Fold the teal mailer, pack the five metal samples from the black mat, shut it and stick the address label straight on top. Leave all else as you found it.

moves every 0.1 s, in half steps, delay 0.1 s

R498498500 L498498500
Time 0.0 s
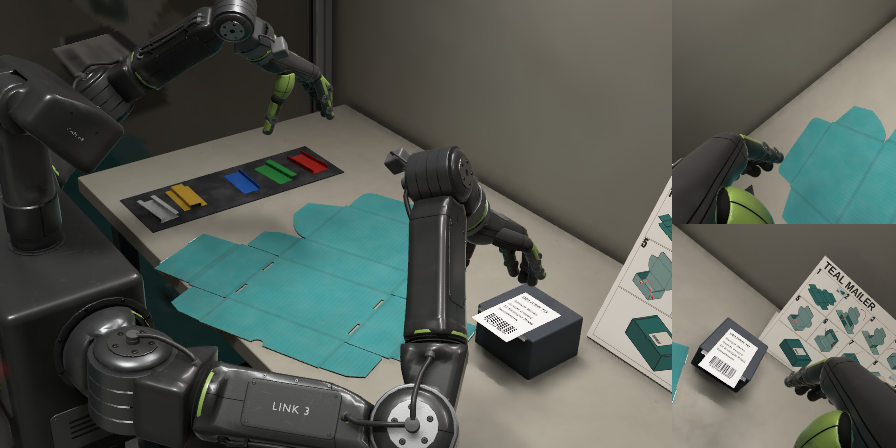C530 R551681521500600500583499555096t515488623i521606624m504606625r487607622l472604602e521679447 L486672630500600500417500444096t515512623i521394624m504394625r487393622l472396602e404664633

B498504500
B491515501
B483528502
B478539502
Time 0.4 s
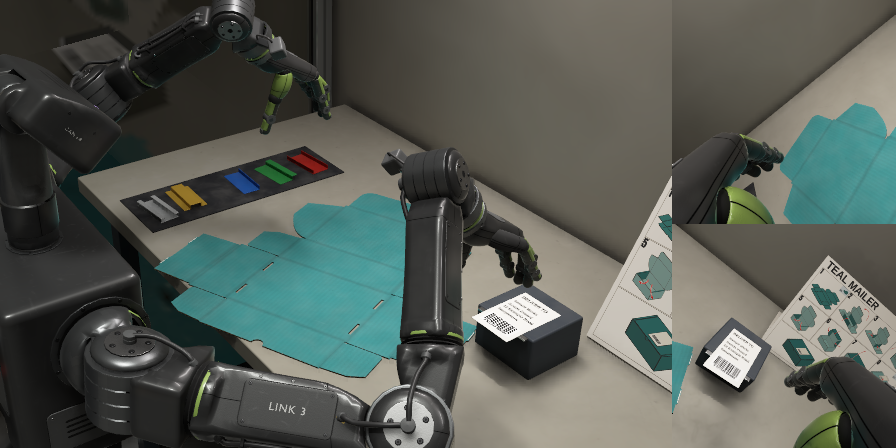C530 R546682523500600501583500555096t515488623i521606624m504606625r487607622l472604602e515679451 L481672632499600500418499443096t515512623i521394624m504394625r487393622l472396602e397664636

B475545503
B474545503
B478538502
B484527501
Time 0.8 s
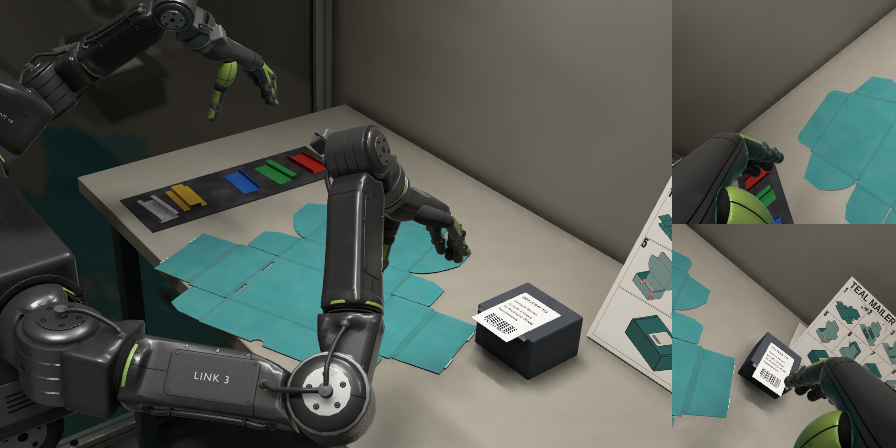C530 R525680535501600500583499556096t515488623i521606624m504606625r487607622l472604602e500678459 L459672643500600499418500443096t515512623i521394624m504394625r487393622l472396602e380665644

B492514501
hold
L506498494
hold
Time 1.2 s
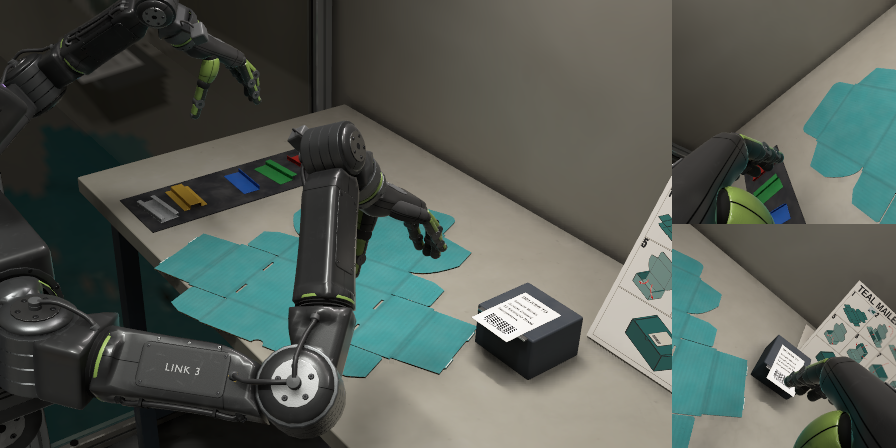C530 R522681537500600500583500556096t515488623i521606624m504606625r487607622l472604602e492679463 L455672645500600500418500443096t515512623i521394624m504394625r487393622l472396602e373664647

hold
hold
hold
hold
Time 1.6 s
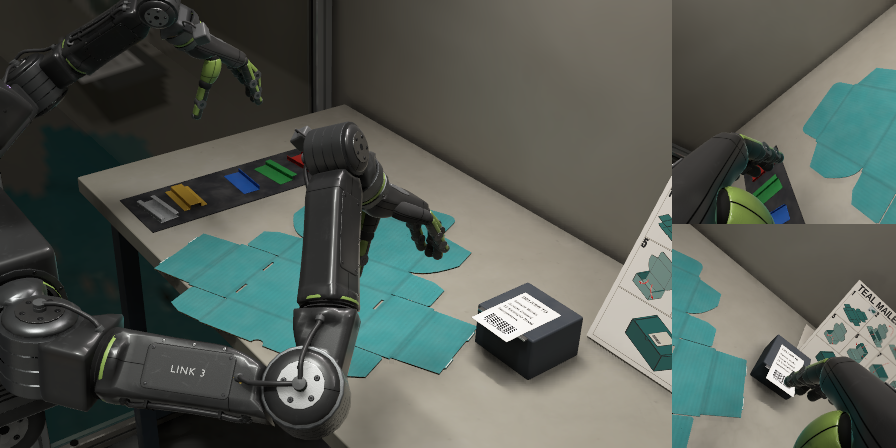C530 R521680537500600500583499556096t515488623i521606624m504606625r487607622l472604602e493679463 L454672645500600500418500443096t515512623i521394624m504394625r487393622l472396602e373664648

hold
hold
R496498504502500502500
R493500512504498504500
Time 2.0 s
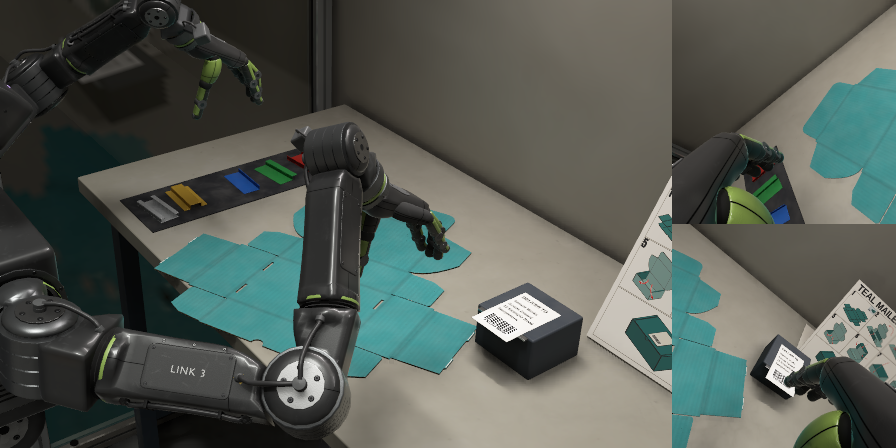C530 R521681537500600500583500556096t515488623i521606624m504606625r487607622l472604602e493679463 L455672645500600500418500443096t515512623i521394624m504394625r487393622l472396602e373664648

R493504520508498507500e502500506
R490508529513498511500e500504500
R487508539519498517500e502502506
R484508549522498522500e501506508
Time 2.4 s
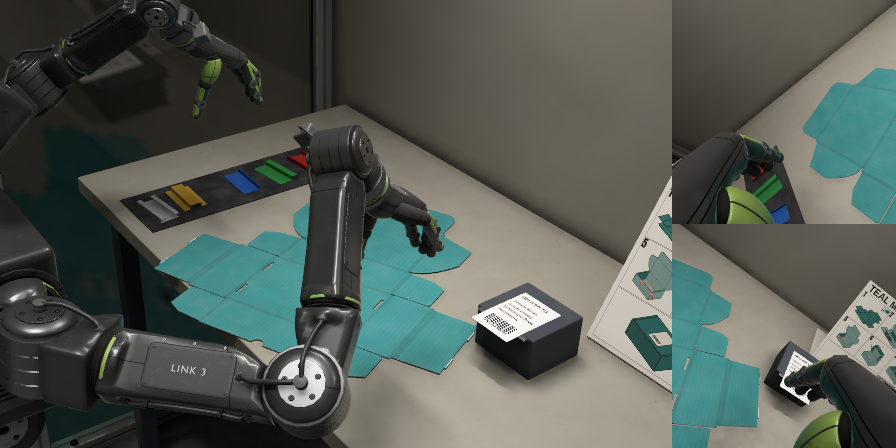C530 R519683544491599510582502558096t515488623i521606624m504606625r487607622l472604602e493679464 L455672645500600500418500443096t515512623i521394624m504394625r487393622l472396602e373664648

R480508557524498526500e503504514
R475508562528498530500e503504514
R475504568533502537500e503506514
R475496572537506543500e503508516
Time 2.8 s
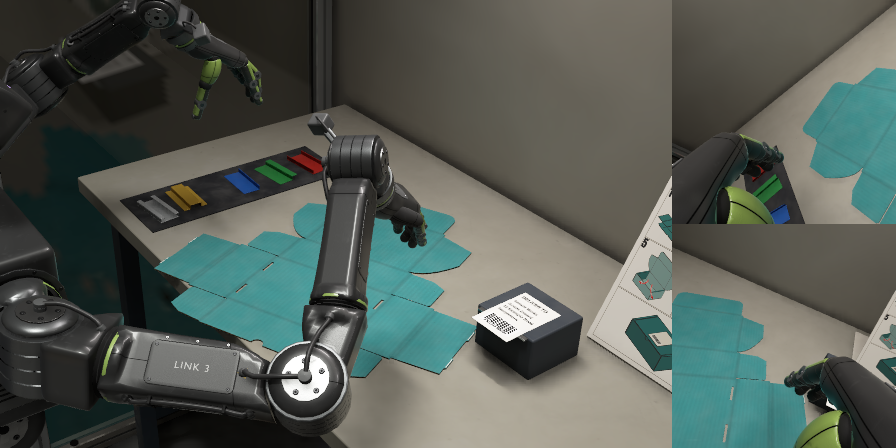C530 R514684559468590530580508560096t515488623i521606624m504606625r487607622l472604602e493680467 L455672645500600500418500443096t515512623i521394624m504394625r487393622l472396602e373665648

R474490576541508549500e503512518
R480486577542512557500e503510518
R488478575541516563500e503510520
R501470574543522567500e502512522
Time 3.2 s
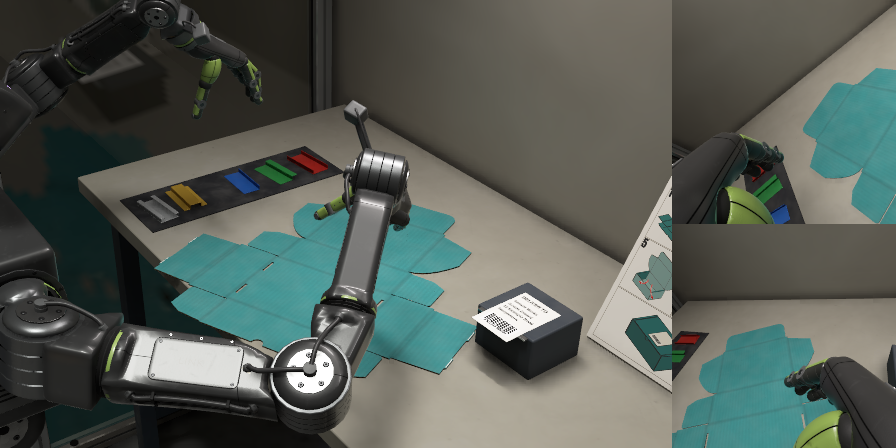C530 R509680577440557557578524558096t515488623i521606624m504606625r487607622l472604602e494682471 L455672645500600500418500443096t515512623i521394624m504394625r487393622l472396602e373665648

R517466569545528573500e502512522
R537464563544532579500e501514520
R558468556544536581500e500516524
R572482551542538581500e500516528
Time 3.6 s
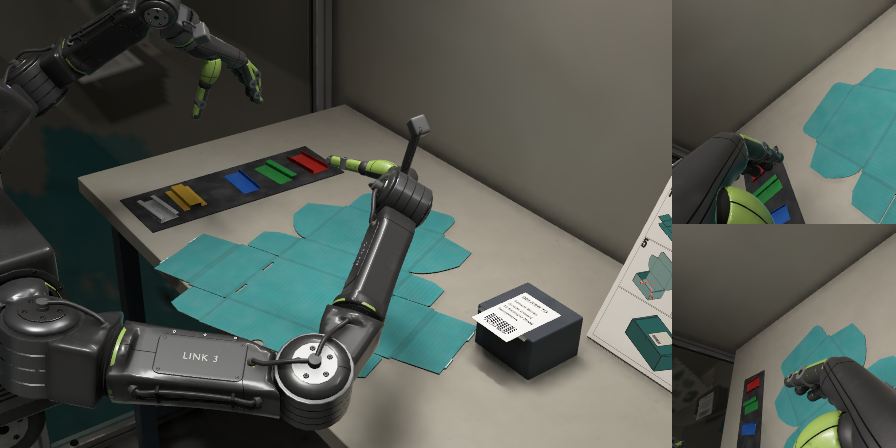C530 R514672591438504578571546554096t515488623i521606624m504606625r487607622l472604602e494684475 L455672645500600500418500443096t515512623i521394624m504394625r487393622l472396602e373664648

R579498548540540577500e500516532
R575518548535540571500e497522538
R560536551531540564500e496524548
R546548552530540558500e492528552
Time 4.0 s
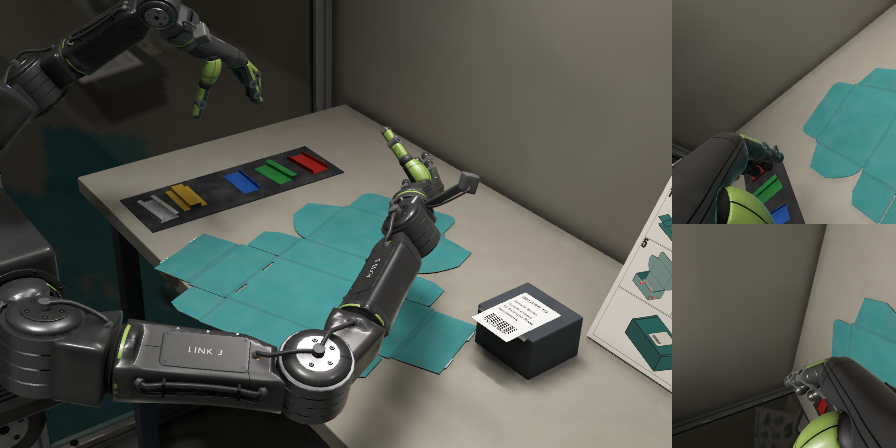C530 R534672604480450584552567552096t515488623i521606624m504606625r487607622l472604602e494690485 L455672645500600500418500443096t515512623i521394624m504394625r487393622l472396602e373664648

R534550551528540558500
R527548546528540560500
R519536538531540564500e485518565
R510526531535538571500
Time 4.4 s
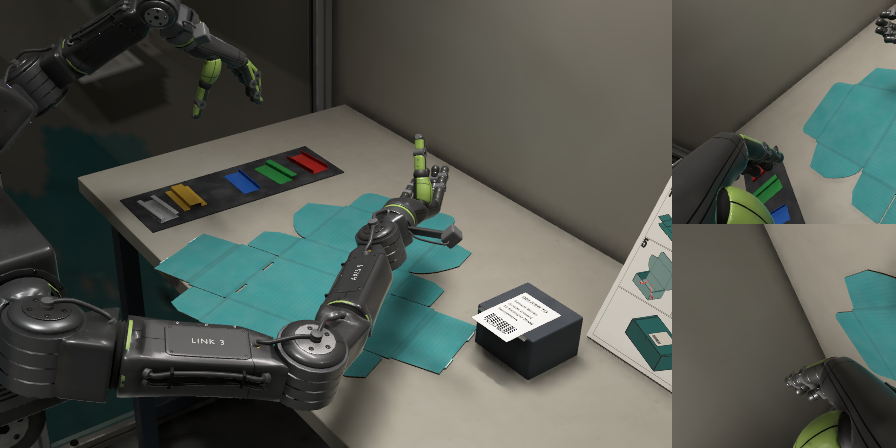C530 R543682614531434569535575556096t515488623i521606624m504606625r487607622l472604602e491695498 L455672646500600500418500443096t515512623i521394624m504394625r487393622l472396602e373664648

R500518524540536577500
R491514517544536581500e477510565
R485518509544538583500e477500563
R492522493544542587500e478496557
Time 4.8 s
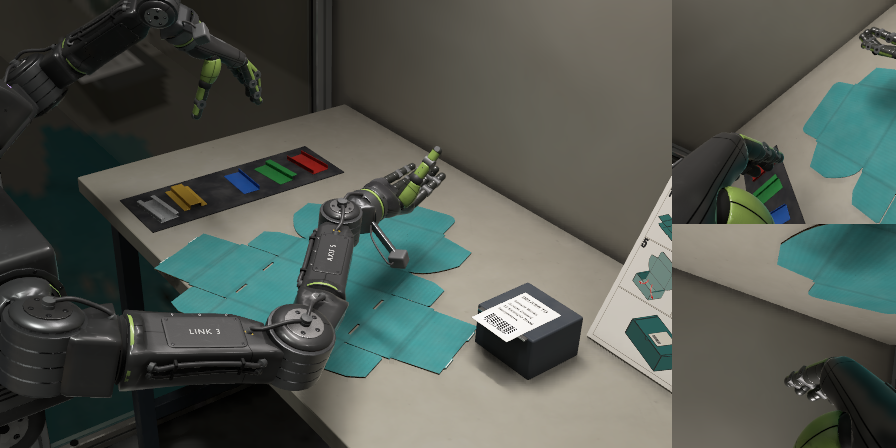C530 R544687617581453534508567574096t515488623i521606624m504606625r487607622l472604602e486697511 L455672646500600500418500443096t515512623i521394624m504394625r487393622l472396602e373664648

R512532469547548594500e481494545
R539540435551558598500e490486529
R555542408553566600500e499478510
R553540400551566596500e504478502
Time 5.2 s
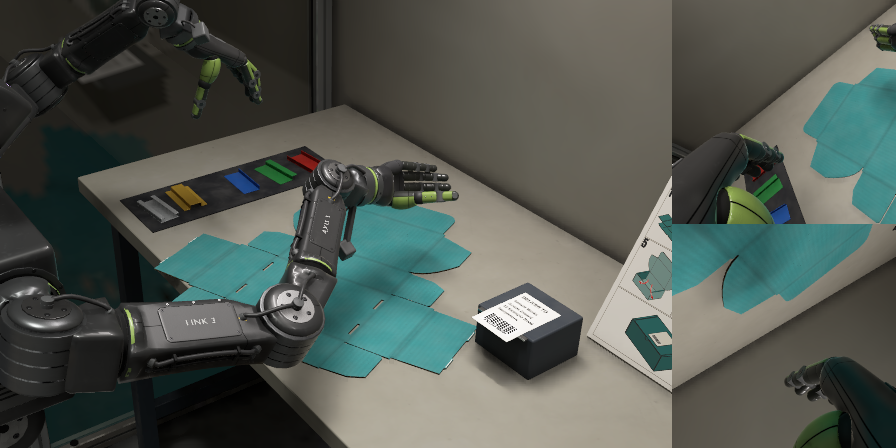C530 R550697606599510493503541591096t515488623i521606624m504606625r487607622l472604602e484695517 L455672646500600500418500443096t515512623i521394624m504394625r487393622l472396602e373664648

R537538408548560588500e506480496
R516534423544554579500e506484494
R499524438541550573500e508480495
R485520453535544569500
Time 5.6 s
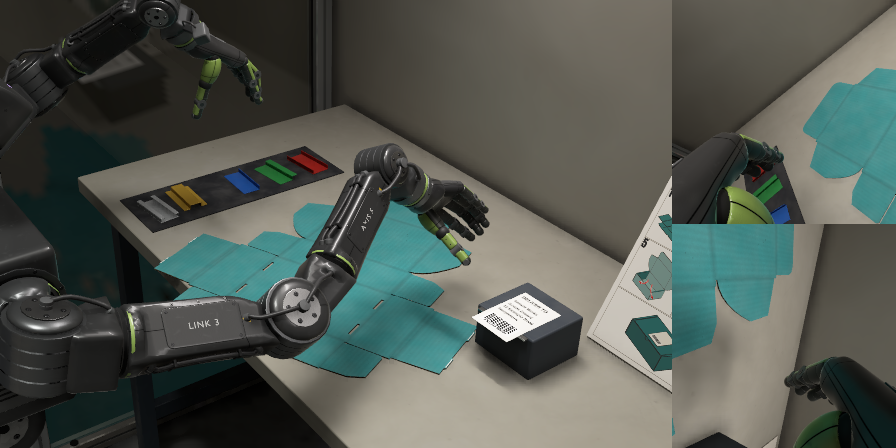C530 R555708586562573471527515595096t515488623i521606624m504606625r487607622l472604602e486691516 L455672646500600500418500443096t515512623i521394624m504394625r487393622l472396602e373664648

R481512462530536560500
R478506472524530552500
R477500480521524546500
R477496486517520539500
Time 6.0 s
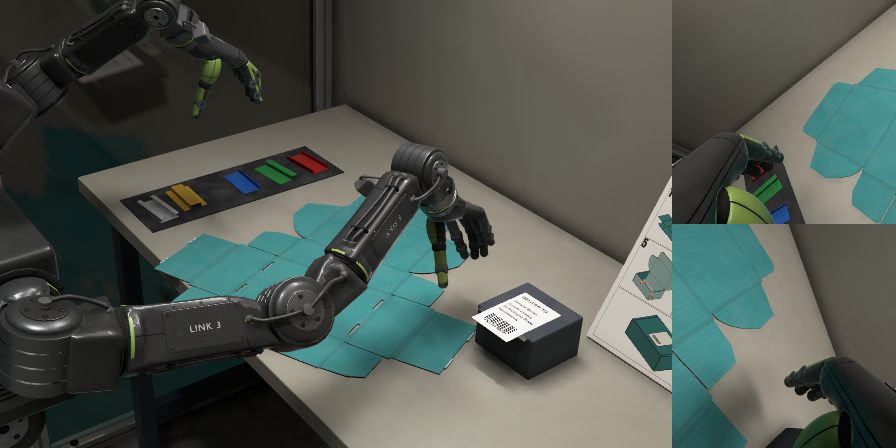C530 R549712580516597480546511588096t515488623i521606624m504606625r487607622l472604602e487689514 L455672646500600500418500443096t515512623i521394624m504394625r487393622l472396602e373664648

R481496489512514529500
R487496491509510521500
R492496495505506512500
R496496498
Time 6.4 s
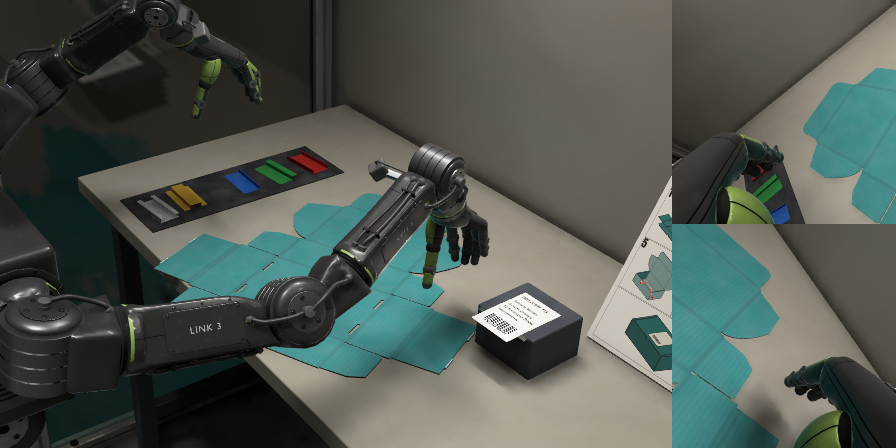C530 R545712578494599488552514584096t515488623i521606624m504606625r487607622l472604602e487687513 L455672646500600500418500443096t515512623i521394624m504394625r487393622l472396602e373664648

R496498498
hold
hold
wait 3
R498496496
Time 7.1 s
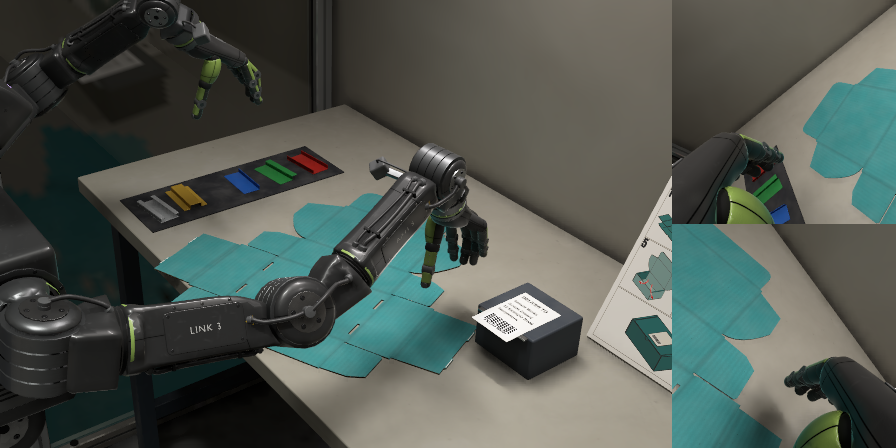C530 R545712578493599488552514584096t515488623i521606624m504606625r487607622l472604602e487687513 L455672646500600500418500443096t515512623i521394624m504394625r487393622l472396602e373664648

hold
hold
hold
R496508498 L493538491498490502500
R496518498 L489578487496482504500
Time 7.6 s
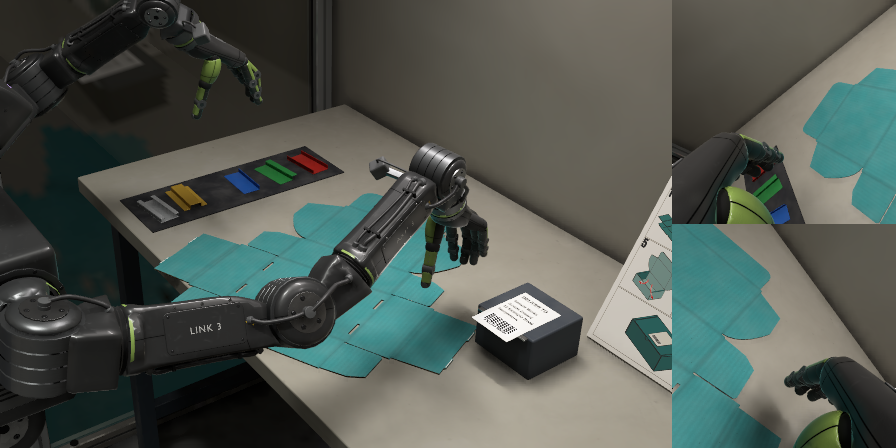C530 R545712578493599488552514584096t515488623i521606624m504606625r487607622l472604602e487687513 L455672646500600500418500443096t515512623i521394624m504394625r487393622l472396602e373664648

R498520498 L487594485496480506500
R498518498 L487592485494478506500
R498520498 L487592485494478506500
R498522498 L487592485496480506500e490532505
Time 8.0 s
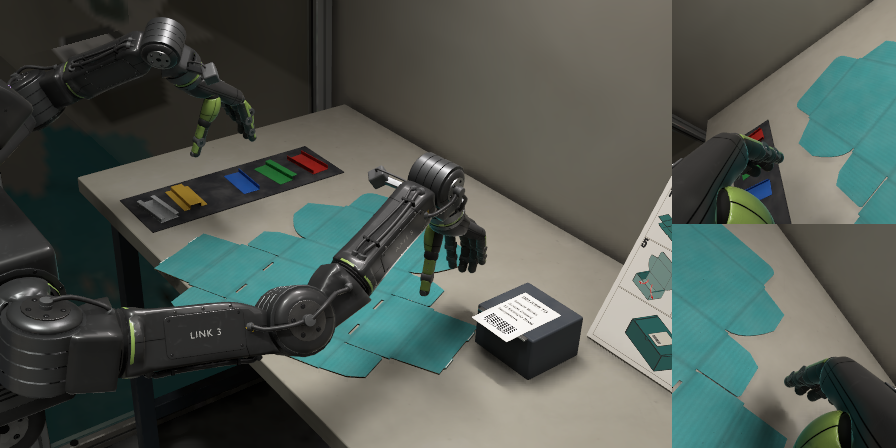C530 R544717578493599488552514584096t515488623i521606624m504606625r487607622l472604602e487691512 L452694642496600495429494430096t515512623i521394624m504394625r487393622l472396602e369676649

R498520498e500506500 L487592483496480504500e492534501
R498520496e502506494 L487592483496478504500e498538502
R498520498e500512498 L487592485494478506500
R498520498502500502500e498512500 L487586485496480506500
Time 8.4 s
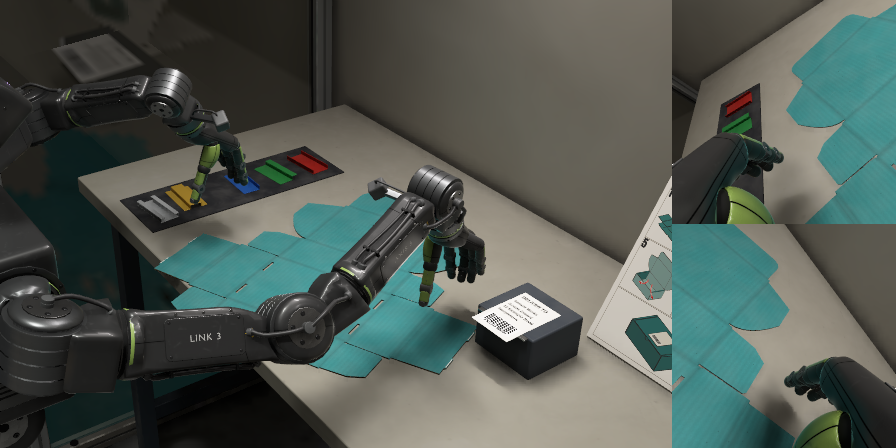C530 R544721578493599488552514584096t515488623i521606624m504606625r487607622l472604602e487693511 L450712639494599491440490421096t515512623i521394624m504394625r487393622l472396602e368681650

R498508500 L493550489
hold
L498498498498500500500
hold
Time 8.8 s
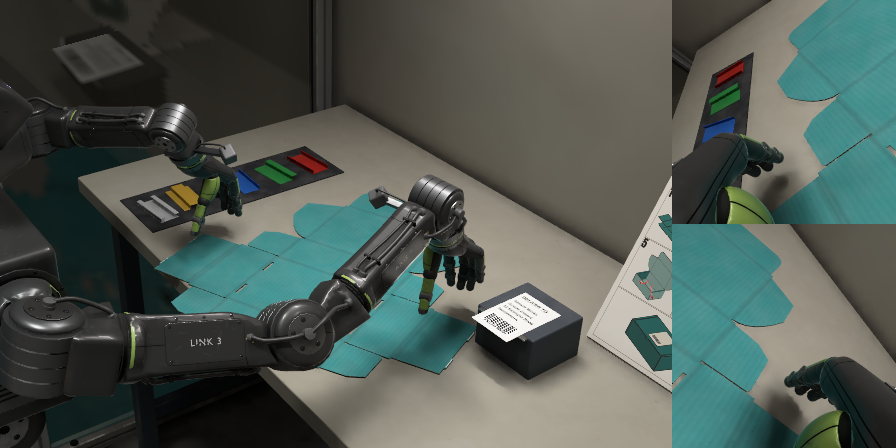C530 R544724578492599489552514584096t515488623i521606624m504606625r487607622l472604602e487695511 L448724637493599488448486416096t515512623i521394624m504394625r487393622l472396602e368686649

hold
hold
R498498498
L498496498
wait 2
L500496498
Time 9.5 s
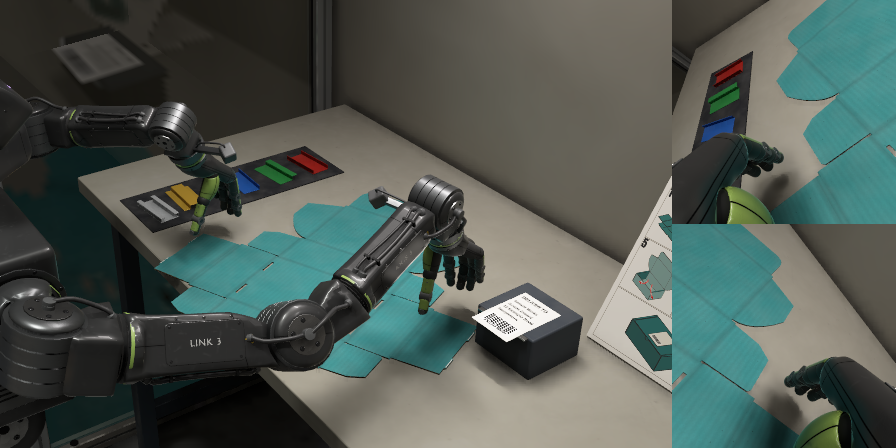C530 R544724578492599489552514584096t515488623i521606624m504606625r487607622l472604602e487695511 L448724637493599488448486416096t515512623i521394624m504394625r487393622l472396602e368686649

hold
hold
R498530496 L496532496
R498562494 L494564494
R497566492 L494566494
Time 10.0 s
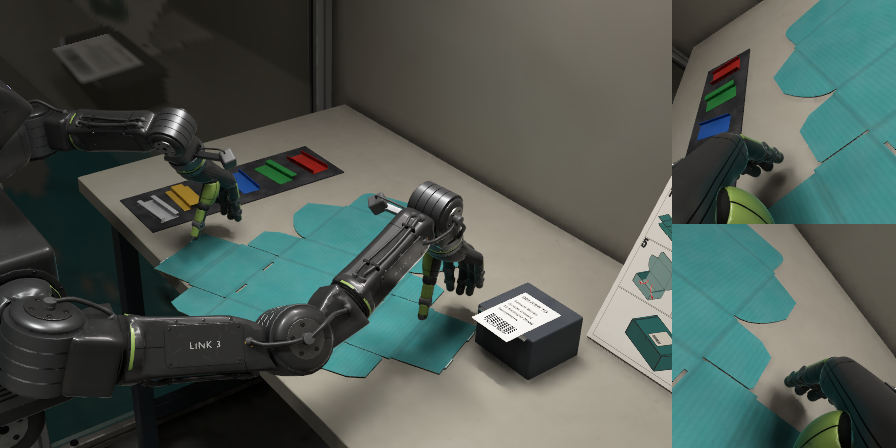C530 R544729578492599489552514584096t515488623i521606624m504606625r487607622l472604602e487696510 L447729637493599488448486416096t515512623i521394624m504394625r487393622l472396602e367687649

R495548492 L497548492
R491530483 L491528483
R484528473496502504500 L484524477
R469524462494506506500 L485522483496506506500
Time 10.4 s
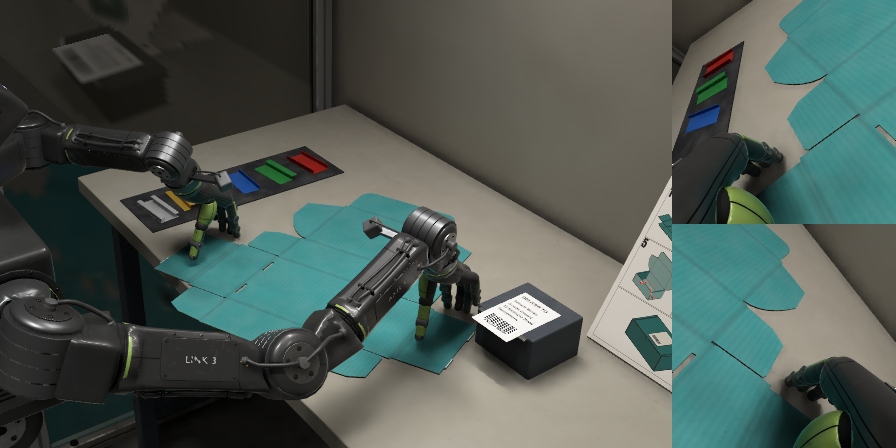C530 R543735575495600492552510585096t515488623i521606624m504615622r487607622l472604602e486705505 L446735634495599491448490415096t515512623i521394624m504385622r487393622l472396602e366692649

R450522450494512506500m501490504 L485520489494512506500m500510504
R440522443491516507500m501485505 L483518489491516507500m500513505
R440520443491516509500m501482505 L481516487491516507500m501516505
R442520444491516509500m501479505 L481516487491516507500m501520505
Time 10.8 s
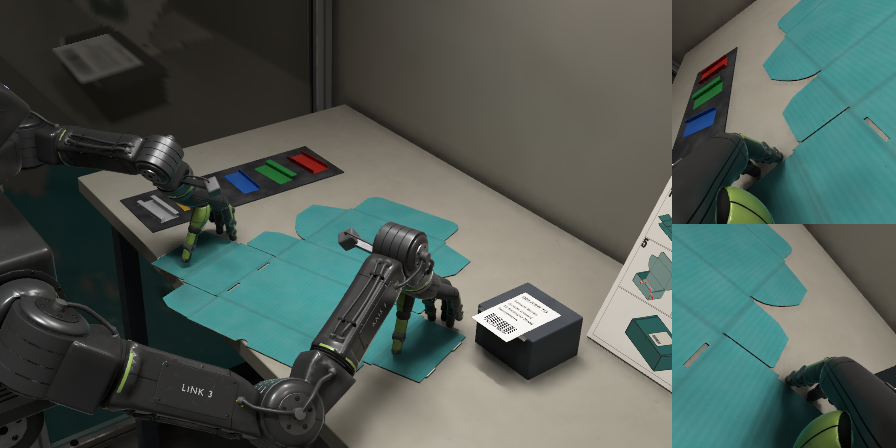C530 R532735566495600494561508579096t515488623i521607624m504618622r487607622l472604602e484717492 L444736633495600493440491421096t515512623i521394624m503381622r487393622l472396602e362692649

R440520443489516509500i500498501m500477505 L481516489491516507500m502523505
R440520443489516509500m500477505 L481518489491518507500m502524505
R440522443489516511500m500477505 L481518487491518507500m501524505
R442522442489516511500m500478504 L481518487491516507500m501523504
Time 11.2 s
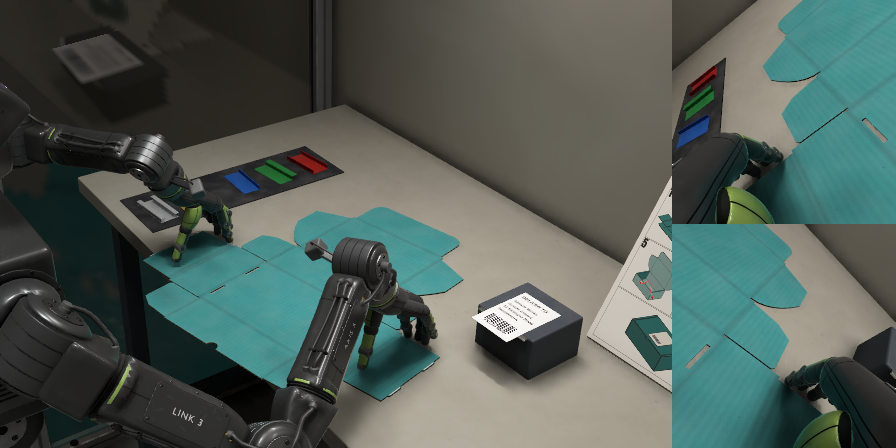C530 R520735555495600495570507571096t515488623i521606624m504610624r487607622l472604602e480723481 L441735633494600494430492429096t515512623i521394624m504389624r487393622l472396602e357691650

R442524442491516511500m500479503 L481520487491516509500m501522504e484494501
R440524443491516511500m500480503 L481520489491516509500m501520503
R440524443489516513500 L481520487491516509500m501519503
R440524443489516513500 L481520487491516509500
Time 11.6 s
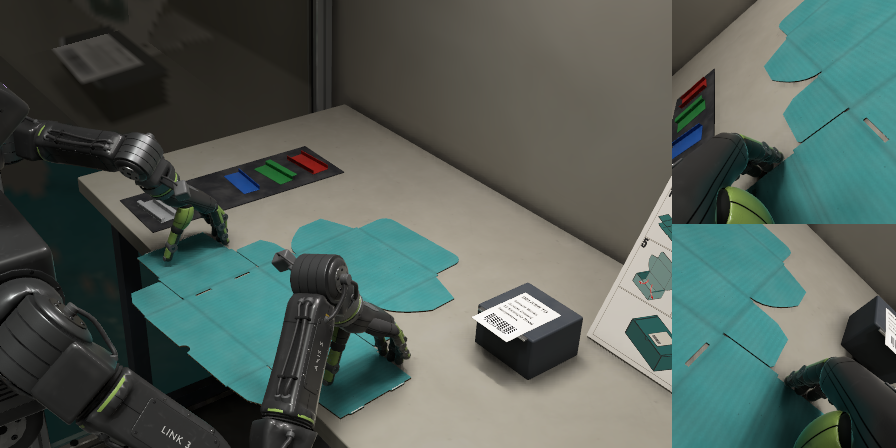C530 R510735546494600496577507563096t515488623i521606624m505606625r487607622l472604602e477727473 L439735632494600495423492436096t515512623i521394624m504395625r487393622l472396602e354690650

R444524448489514513500e487504455 L481520489491516509500
R463526463e494496468 Lm501514502
R483526483491504513500m499483503 L491522491
Lm500513502
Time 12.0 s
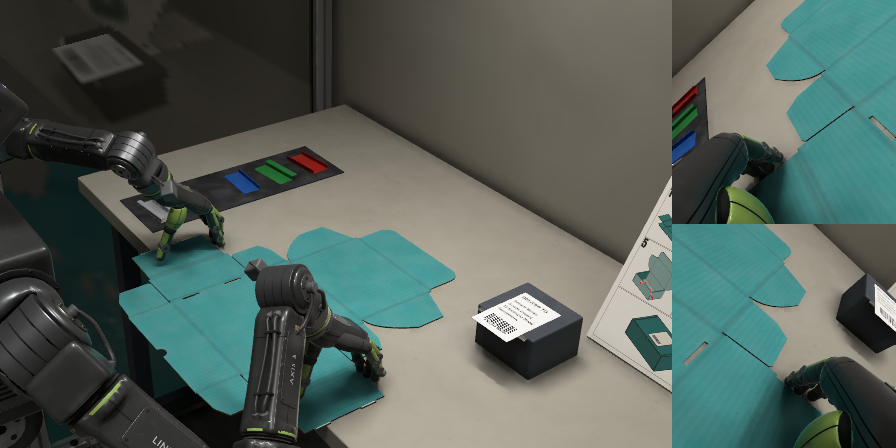C530 R502735538494600496582507557096t515488623i521605624m505606625r487607622l472604602e474728464 L437735631493600495418492443096t515512623i521394624m504397626r487393622l472396602e350689650

Rm498483503 Lm500512502
Ri500501500 L492520493493502512500m500511503
Lm501510503
R495522492 L493518491
R491514487e511486493 L491510487m500510502
